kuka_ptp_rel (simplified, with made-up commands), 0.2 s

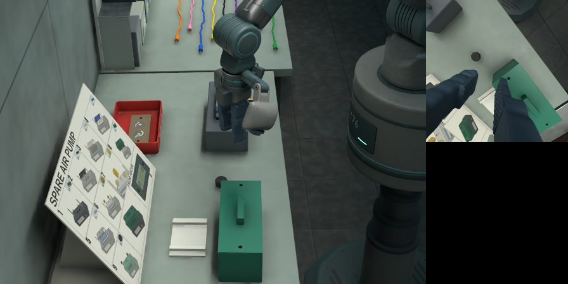R joints -16 30 102 -1 49 1, 555 144 204, 0 -1 -100, -25 97 -1, 30. Torso joints 264. Camera 965 1348 1146, -22 -77 -60, -95 30 -2

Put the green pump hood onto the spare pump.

PTP_REL {A1 -5.05, A2 4.48, A3 -4.67, A4 -0.39, A5 -0.08, A6 -16.60}
